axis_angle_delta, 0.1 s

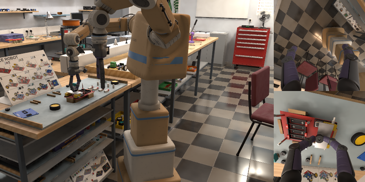R 403 -271 82, 0 0 -100, 56 83 1, 18, tips 0 -18 146, 0 17 146. L 304 311 299, 0 0 -100, 0 -100 0, 126, tips 0 75 146, 0 -74 147. Base. Camera 407 1311 588, -23 -92 -32, -97 24 2

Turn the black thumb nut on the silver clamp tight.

right position: 0.1 0.0 0.0; rotation: 0.00 0.00 -1.00 28.3; gripper: 0.3; thumb: 0.0 1.2 -0.5; index: 0.0 -1.9 -0.8
left position: 0.0 0.0 0.0; rotation: -0.15 0.99 -0.02 0.1
base: 0.0 0.0 0.0
